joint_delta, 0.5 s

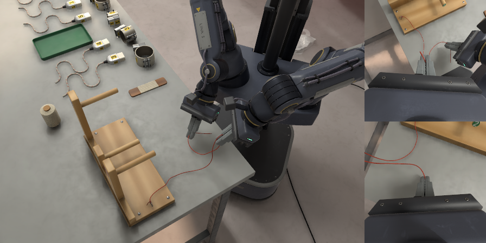R joints -23 16 -4 126 -72 33 85, 451 -161 834, 54 -10 -84, -18 -98 0, 0. L joints -5 36 36 80 -23 57 -26, 517 -53 961, 19 -48 -86, -93 -37 0, 1. Torso joints 363. Camera 1002 17 1708, -55 -21 -81, -37 93 1

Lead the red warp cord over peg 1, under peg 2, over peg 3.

R519426528480622535330500 L534517453612461430486499
